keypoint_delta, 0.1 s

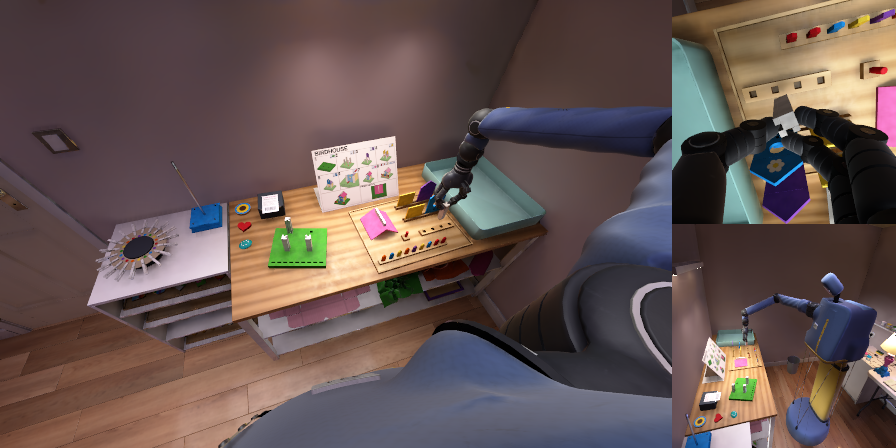R 466 752 739, 1 100 1, -100 1 -6, 8, tips 0 -16 175, 15 20 178, -15 8 175. Base. Head -22 50. Camera 912, 0 77 64, 100 1 0

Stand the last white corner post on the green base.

R445488497490500501508500493t500508497i500489496m500500500 B500500500
